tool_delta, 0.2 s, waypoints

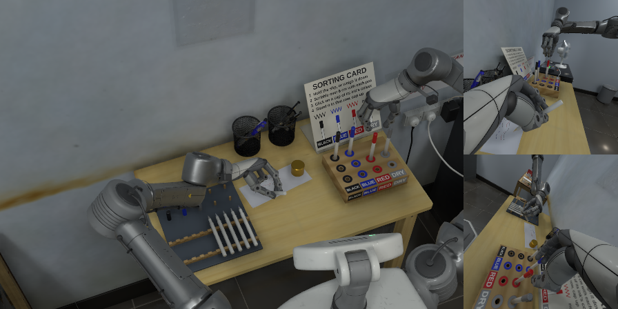R 359 1408 1250, -2 100 -2, -100 -2 -1, 32, tips 15 27 134, 26 74 136, 7 75 136, -11 44 71. L 67 1499 1093, 61 71 -35, -60 14 -79, 4, tips 17 -41 134, 26 -61 135, 9 -61 136, -10 -40 65. Base. Camera 1602, -3 77 63, 100 3 0

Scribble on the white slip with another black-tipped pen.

R500500500500500500489t501510498i499495499m500495498r500500498 L510494504501485517496t501472487i496515493m497515492r500499499 B500500500
